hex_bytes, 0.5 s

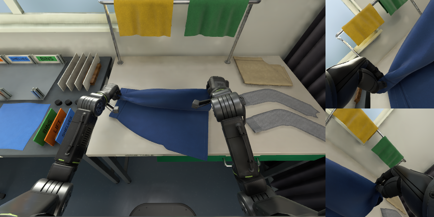R 185 424 409, 8 88 46, 14 -47 87, 0, tips 13 43 101, 20 48 106, 3 44 105, -10 39 102, -23 41 92. L -215 540 489, 9 90 43, -17 44 -88, 1, tips 13 -28 105, 19 -42 105, 2 -40 107, -10 -38 102, -24 -74 92. Base. Head 0 53. Camera 1392, 0 80 60, 100 0 0

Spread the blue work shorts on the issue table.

8186578006F681B7E1FFF8008008008008008008008008008008008008008008007F884480C8ED802801FFF800800800800800800800800800800800800800800800800800800800800
